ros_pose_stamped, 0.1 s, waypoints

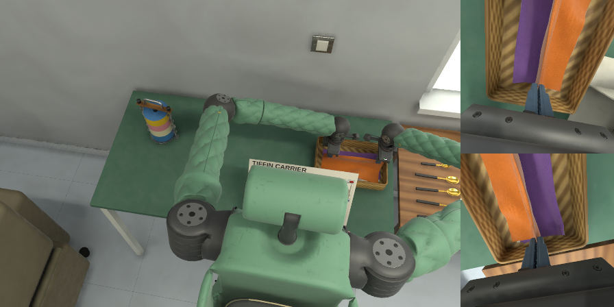R 729 -367 82, 0 1 -100, 100 0 0, 2. L 723 -158 83, 0 0 -100, -100 -1 0, 2. Base. Camera -262 17 1672, 49 14 -86, 20 -98 -5
right_pose: {position: {x: 0.7288, y: -0.3665, z: 0.0818}, orientation: {x: -0.706, y: -0.708, z: -0.004, w: 0.003}}
right_gripper: {position: 0.0021}
left_pose: {position: {x: 0.7226, y: -0.1580, z: 0.0833}, orientation: {x: 0.712, y: -0.703, z: -0.002, w: 0.001}}
left_gripper: {position: 0.0021}
base: {forward: 0.0000, left: 0.0000, turn_left: 0.000}

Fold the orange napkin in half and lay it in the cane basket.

right_pose: {position: {x: 0.7463, y: -0.3665, z: 0.0657}, orientation: {x: -0.706, y: -0.709, z: -0.005, w: 0.002}}
right_gripper: {position: 0.0047}
left_pose: {position: {x: 0.7402, y: -0.1577, z: 0.0670}, orientation: {x: 0.712, y: -0.703, z: -0.001, w: 0.000}}
left_gripper: {position: 0.0049}
base: {forward: 0.0001, left: -0.0003, turn_left: 0.000}
